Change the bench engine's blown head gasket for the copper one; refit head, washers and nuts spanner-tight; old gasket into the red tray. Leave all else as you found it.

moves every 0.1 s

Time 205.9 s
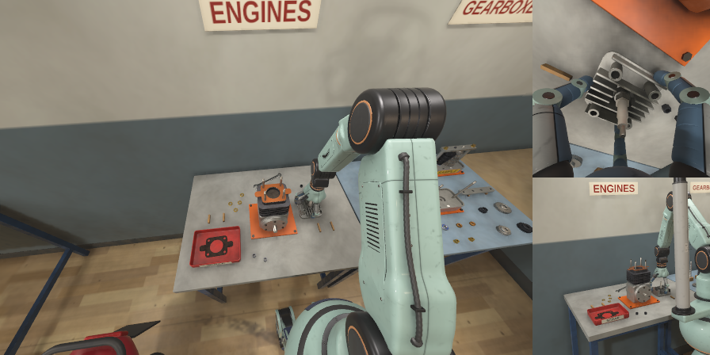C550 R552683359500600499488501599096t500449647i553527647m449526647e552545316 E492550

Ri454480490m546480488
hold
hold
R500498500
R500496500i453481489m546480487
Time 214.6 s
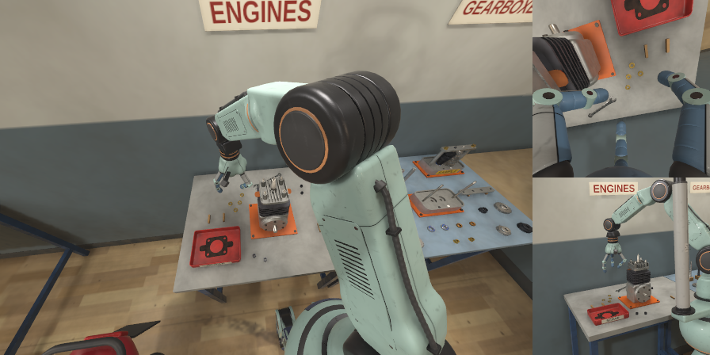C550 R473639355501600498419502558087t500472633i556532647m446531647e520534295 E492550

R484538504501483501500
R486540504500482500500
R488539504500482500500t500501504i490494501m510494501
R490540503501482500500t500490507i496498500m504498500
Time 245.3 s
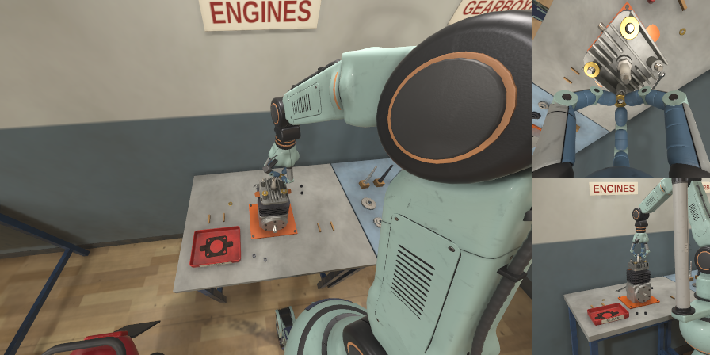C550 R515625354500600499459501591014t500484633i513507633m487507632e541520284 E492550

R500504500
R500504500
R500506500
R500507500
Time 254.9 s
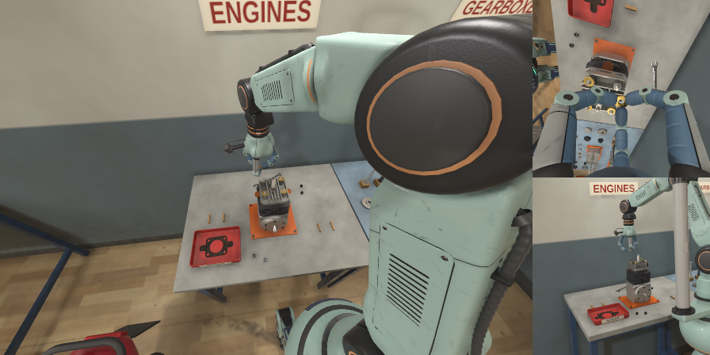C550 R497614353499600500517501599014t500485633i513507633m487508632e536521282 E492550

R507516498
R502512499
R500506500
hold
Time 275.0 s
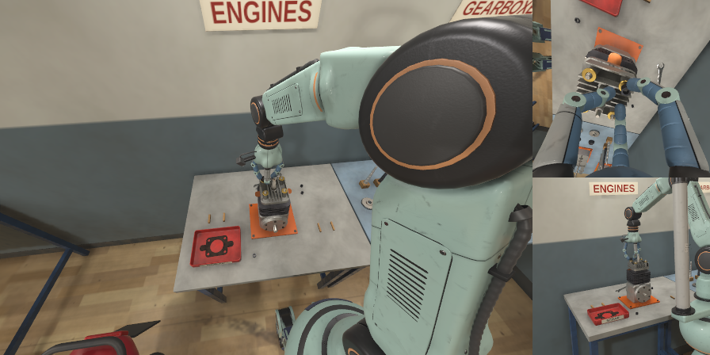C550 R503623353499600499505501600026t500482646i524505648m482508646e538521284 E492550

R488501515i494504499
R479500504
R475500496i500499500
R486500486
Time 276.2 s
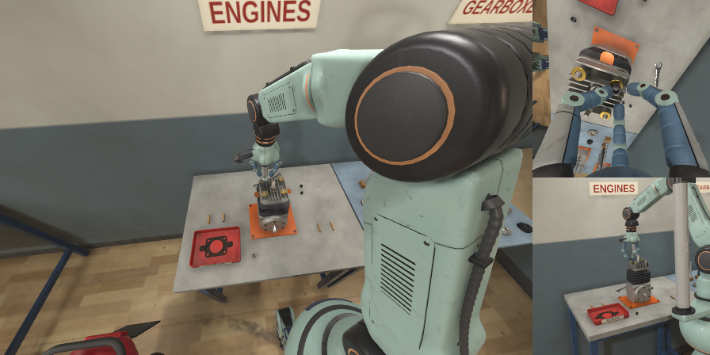C550 R499623355500600498505502600027t500476648i520506647m482506646e535523286 E492550

R475500495
R487501486
R504500478
R515499481m501496499
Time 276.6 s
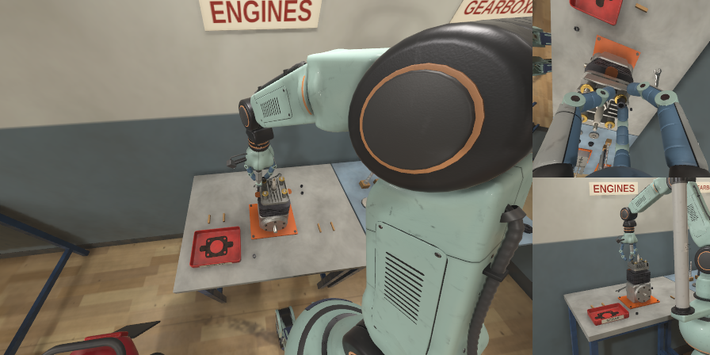C550 R497623349500600499505501600027t500481646i520506647m480513648e535521283 E492550

R518500491
R517500509m501496499
R513500520
R500501514i497503500
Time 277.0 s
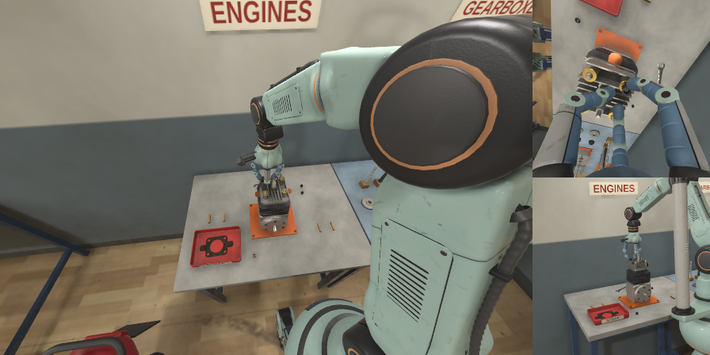C550 R503623353499600499505501600027t500482646i526503648m481506646e538521283 E492550

R488501502i492505499
R488500496i496502499
hold
hold
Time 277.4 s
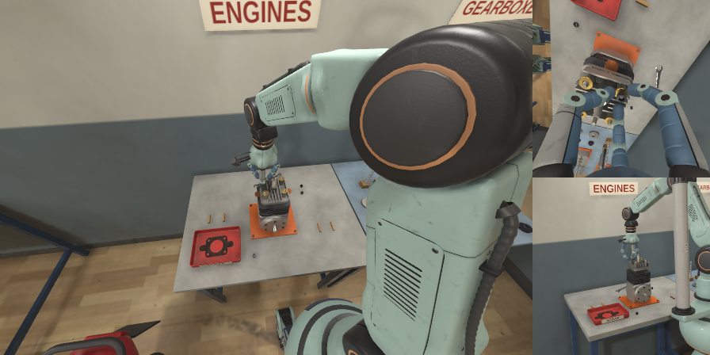C550 R499623352500600499505501600023t500482646i520507647m481506646e536522284 E492550

hold
hold
R500500507
R498500513
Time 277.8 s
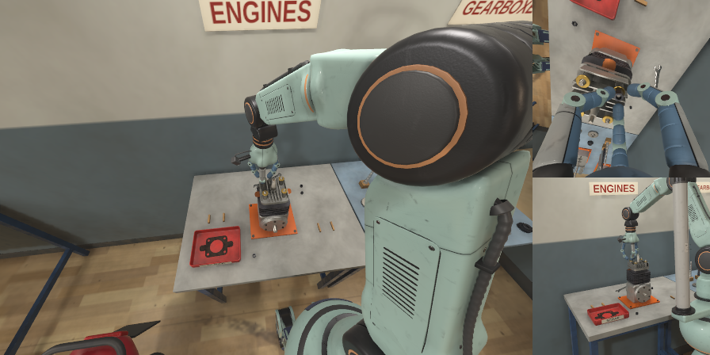C550 R499623353500600499505501600023t500482646i520507647m481506646e536522285 E492550

R490501508
R484501498
R491501486
R504500477
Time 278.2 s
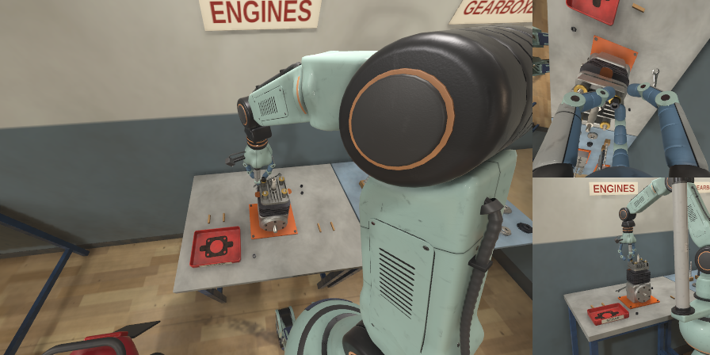C550 R495623351500600499505501600025t500481646i520507647m481512647e534523285 E492550

R514499481m501495499
R518500491m501492499
R518500509m502498499
R513501521
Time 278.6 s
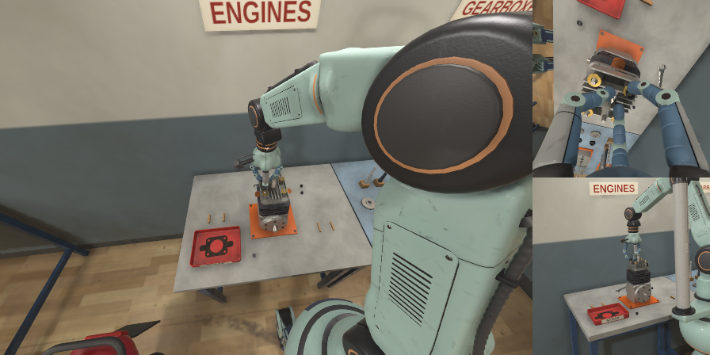C550 R502623351499600499505501600027t500482646i525504648m481507646e538520282 E492550

R500501521i496503500
R487500514
R479500503
R476500496
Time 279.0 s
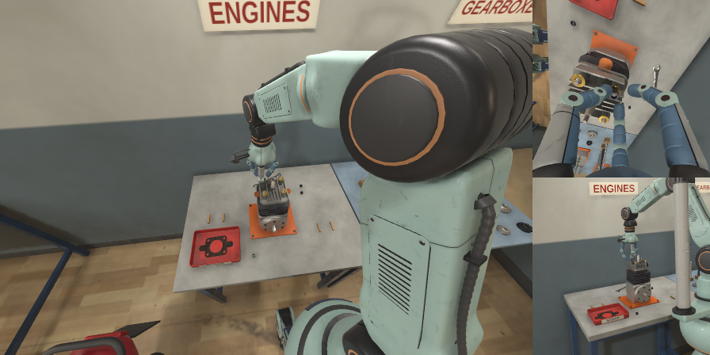C550 R496623355500600499505501600026t500478647i519508647m481507646e534523287 E492550

R487501486
R504501478
R515500481m500496500
R519500491m499492499
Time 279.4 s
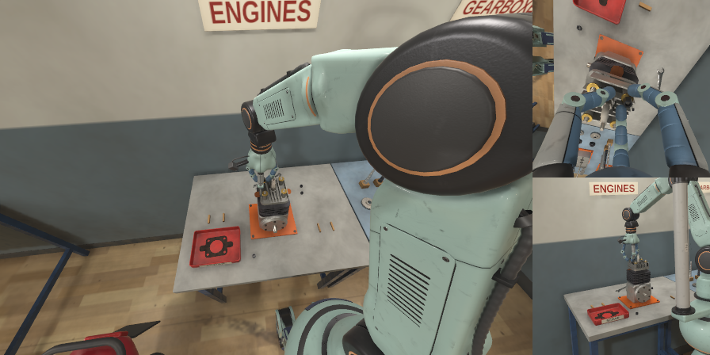C550 R499624348499600499505501600024t500481646i519508647m480509647e536521282 E492550

R517500509m501496499
R513500521
R501501521i496504500
R487501514i492505499
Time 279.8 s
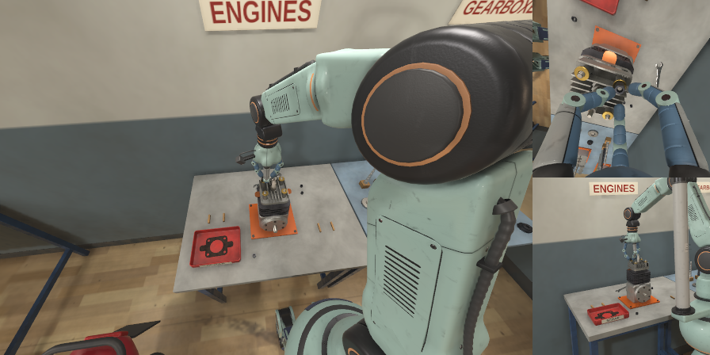C550 R501624355499600499505501600025t500481646i520509648m481507646e537522285 E492550

R479500504
R476499496
R487500486
R504501478
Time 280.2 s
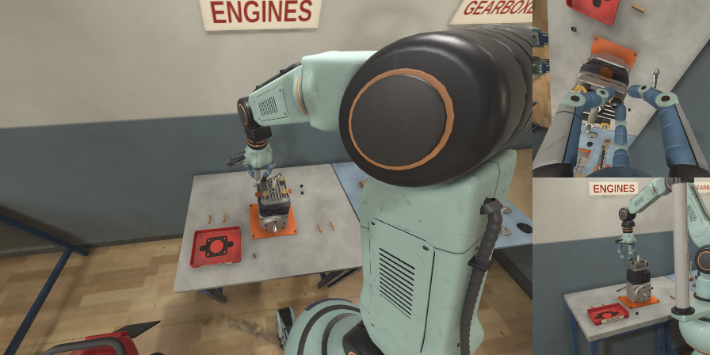C550 R496624351500600499505501600025t500481646i518509647m481513647e535523285 E492550

R515500481
R518501491m500493499
R517500509
R513500521
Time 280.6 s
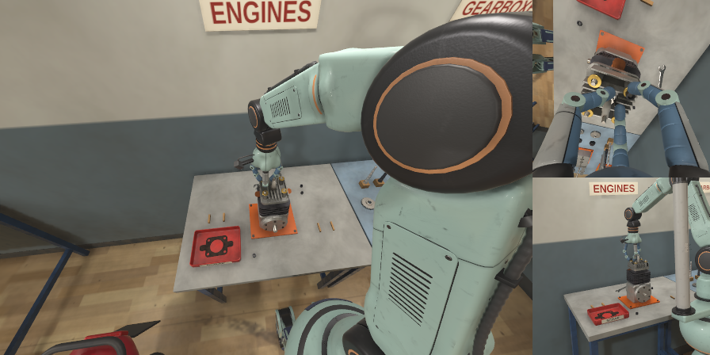C550 R501624350499600499505501600026t500482646i522506648m481509647e537520283 E492550

R501501522i495504500
R488501514i493504499
R479500503i497501499
R476499495
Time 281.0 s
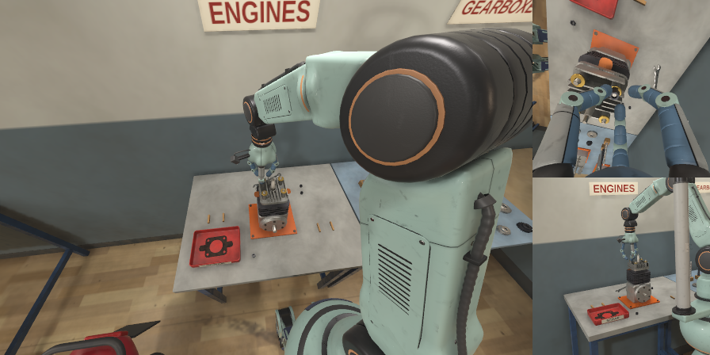C550 R497624355500600499505501600026t500478648i518510647m481509646e534523287 E492550

R487500486
R504501479
R515500482m500497500
R517501491m498493500
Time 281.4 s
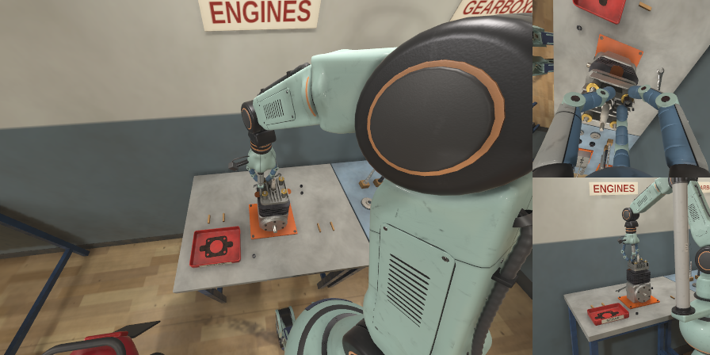C550 R499624348499600499505501600024t500481646i517510647m481511647e536521282 E492550

R508500505
R497500515i500501500
R496501512i497503500
hold
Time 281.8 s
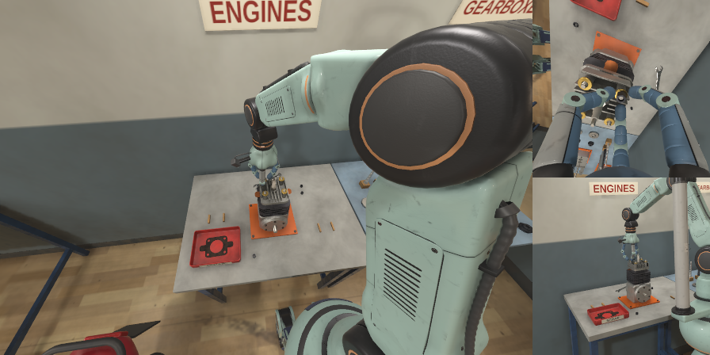C550 R499624352500600499505501600024t500482646i517511647m481510647e536522284 E492550

hold
hold
R500489501
R500478501
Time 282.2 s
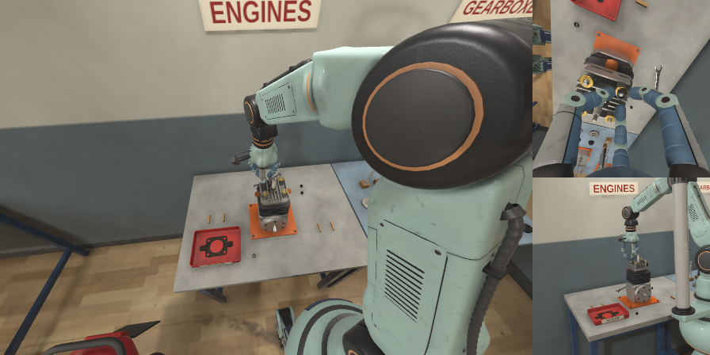C550 R499621352500600499505501600024t500482646i516512647m481510647e536521284 E492550

R503470502500499500500
R510467505500496500500
R525476515500491500500
R538489524500487500500
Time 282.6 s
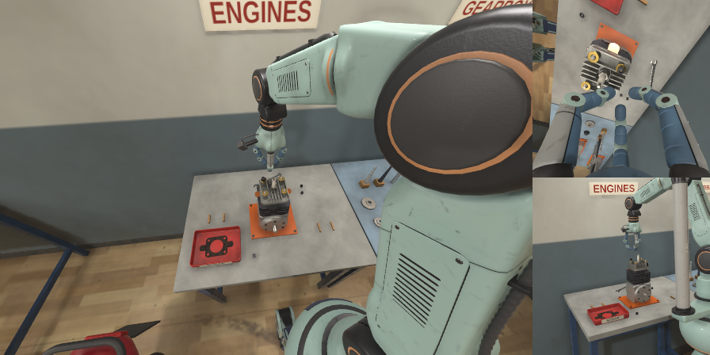C550 R506609357499600499496501600024t500482646i516512647m481510647e539520281 E492550

R545503528499485499500
R545511528500484499500
R541521526501484499500
R537530523501484499500
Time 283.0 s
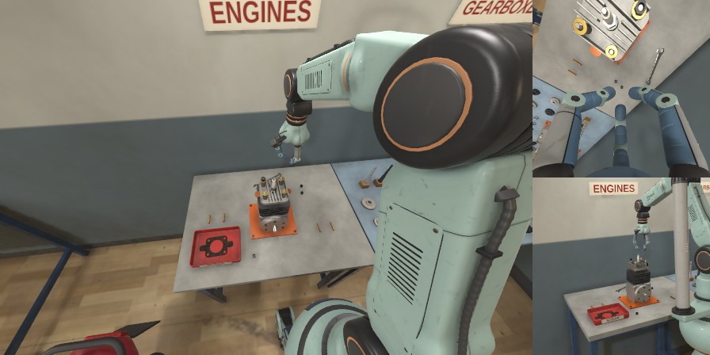C550 R523614367499600499475501597024t500482646i516512647m481510647e543523288 E492550

R533538520500484499500
R529542518500484499500
R525545516500485499500
R523546514501485499500
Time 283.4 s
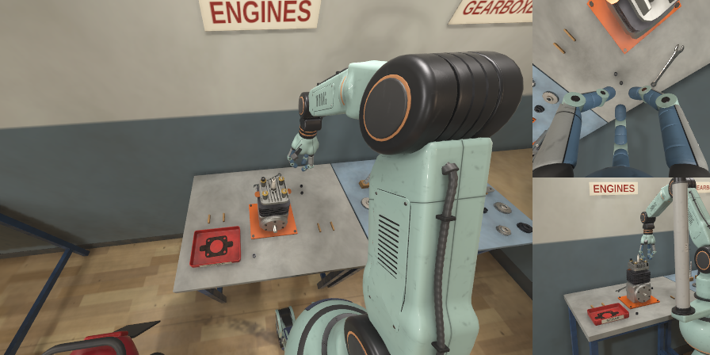C550 R537635376500600498450502587024t500482646i516512647m481510647e546530300 E492550

R522548513501484500500
R520549512500484500500
R516549510500484499500
R511548507501484499500
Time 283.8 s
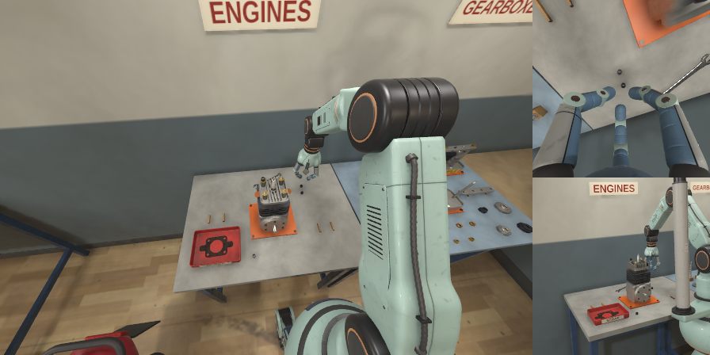C550 R544653380500600498433502574024t500482646i516512647m481510647e548540311 E492550

R506545504501485500500
R503542501501487500500
R501537500501492500500
R500532500500497500500
